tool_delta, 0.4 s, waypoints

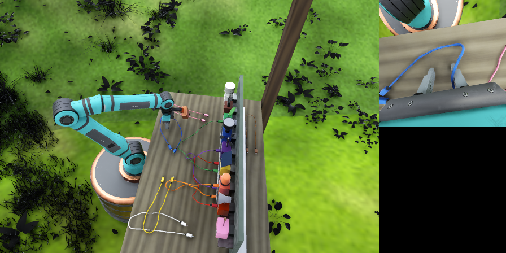R -127 1359 1134, 0 100 0, 4 0 100, 40. Base. Camera 2198, 1 77 64, 100 -2 0

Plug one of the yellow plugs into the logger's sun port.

R500500411500500500500 B500500500
